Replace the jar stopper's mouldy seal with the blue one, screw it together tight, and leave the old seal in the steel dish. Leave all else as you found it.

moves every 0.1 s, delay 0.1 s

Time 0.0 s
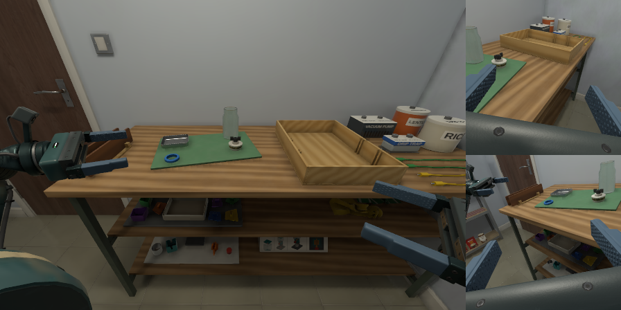C530 R554551303424507564564500577110e592611230 L439546343589507545544515412110e395598268

hold
Le495496495
Le487489487
Le482484483
Le482482483
Le483481484
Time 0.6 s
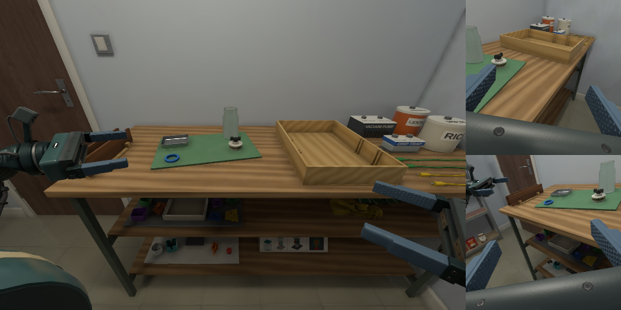C530 R554551303424507564564500577110e592611230 L439546343589507545544515411110e390594264

L499499500e484480485
Le485480486
Le488482488
hold
hold
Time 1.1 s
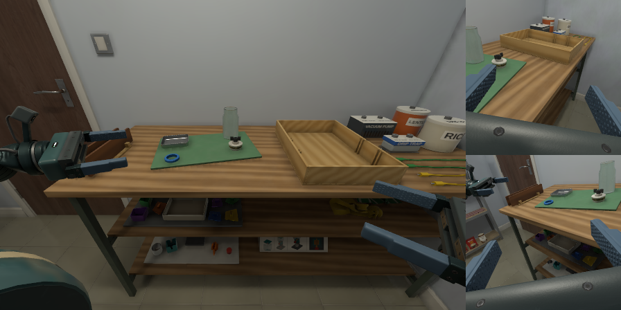C530 R554551303424507564564500577110e592612230 L439546343589507545544515411110e382584256

hold
B503502504
B510507513
B520515525
B529522537
L500501502500500500500 B537528547
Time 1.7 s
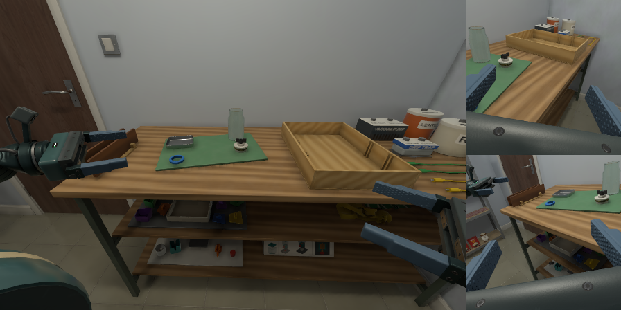C530 R554551304424507564564500576110e591612234 L439546343589507545544515411110e381583256

B543532555
L500501501 B546535559
B546536561
B545536559
B542533555
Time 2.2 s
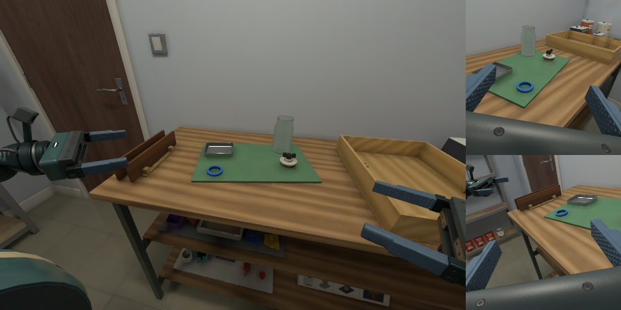C530 R554551303424507564564500577110e592611230 L439546343589507545544515411110e382583255

B537528548
B530522539
B522516528
L500499499 B512509516
hold
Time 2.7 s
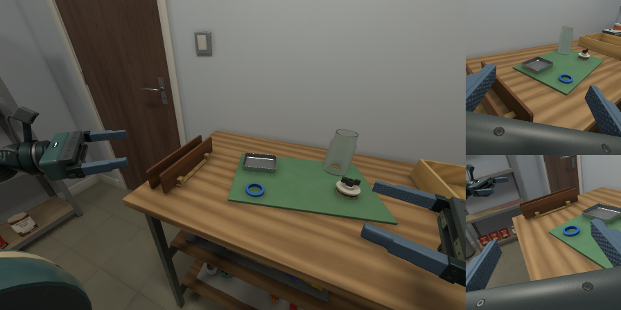C530 R554551303424508564564500577110e592611230 L439547343589507545544515411110e382583255

hold
hold
hold
hold
hold
Le502504502
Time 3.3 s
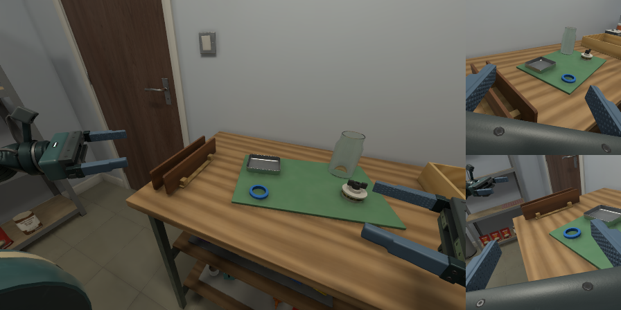C530 R554551303424507564564500577110e592611230 L439546343589507545544515411110e382583256

Le507511507
Le512517511
Le514519513
Le515519514
Le516518515
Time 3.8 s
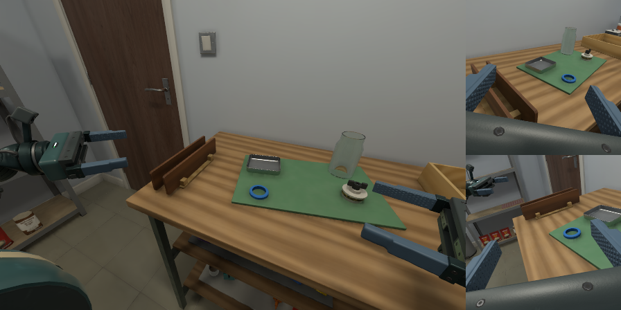C530 R554551303424507564564500576110e592612230 L439546343589507545544515412110e386589260

R500500500500500500460 L501500500500500500460e517517516
R507495498497503502460 L513503500499501501460e513512512
R519486496492509504460 L531508501498501502460e506505506
R530479494488515506460 L545511501497501503468
R536476494485518508460 L550512501497501503500
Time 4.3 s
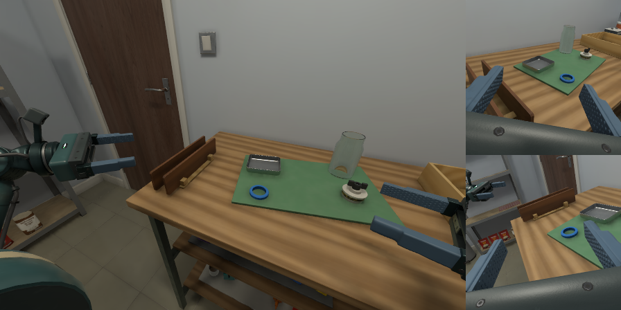C530 R559547302430510570571508570086e598608230 L448548343589510544543515411085e393596267

R538475495483520509463 L552513501497501504500
R536478496483520509500 L552513501497501504500
R534481498483520509500e533465504 L553512501497501503500
R532484500483520509500 L553512501497501503500
R529487502483520509500 L553513501497501503500
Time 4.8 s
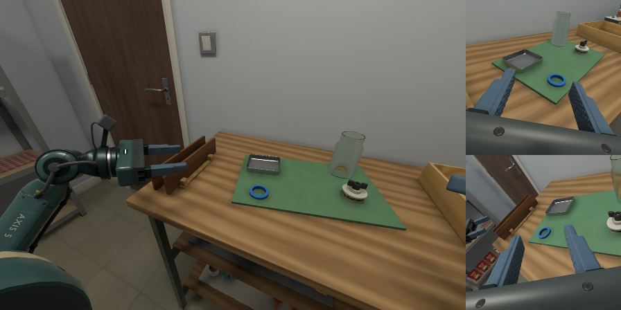C530 R577537301454524585586535537046e614594231 L473554344589517542540512409066e390591273

R526491504482520509500 L552513501497501504500e500477537
R524494506482520509500 L552513501496501504500e513488542
R521497507483520509500 L552513501496501503500e529504542
R518500508483521509500e515461502 L552513501497501503500e542517539
R515502510483521509500e515455496 L553513501497501503500
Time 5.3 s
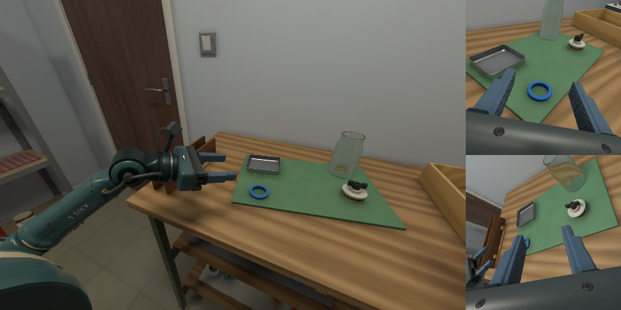C530 R591532303481548586584553489045e627572233 L502561344589525538537509408066e395585293

R513505512483520509500e511456498 L553513501496502504500
R511508514483520509500e506462505 L554513500496502504500
R507512516483520509500e501466513 L554513500497501504500
R504515518483520509500e498470518 L553513500497501503500e549504519
R501517520483520509500 L552514501497501503500
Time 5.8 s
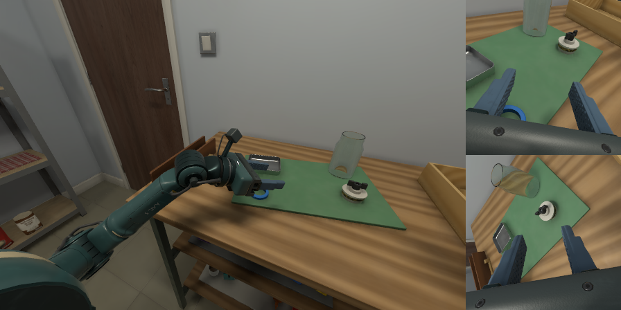C530 R598536310502573569561553442045e631550235 L530568345588533534535506406066e423594308

R498520522483520509500 L552514501497501504500
R495524524483520509500 L553514501496501504500
R492525526483520509500e491462516 L553513500496501503500e529499505
R489527529483520509500e490453513 L551513500497501503500e546495504
R489531530482522510500e482464523 L547511501497501504500e547496500
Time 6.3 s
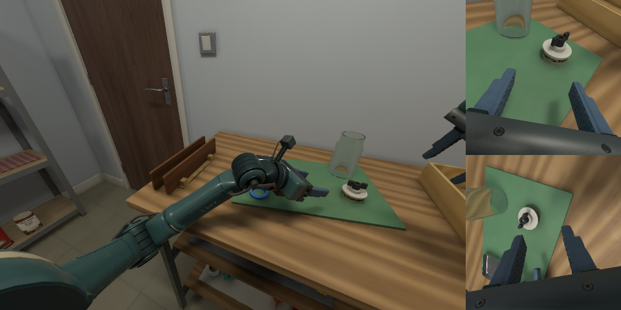C530 R595547322509591539526536410045e625540250 L558575345587540530532502405066e448593315

R485535533483521509500e474485537 L534510501497501503500
R482534534484519509500e469498542 L515504501
R481530530486516508500
R485525524489513506500
R490516515494508503500
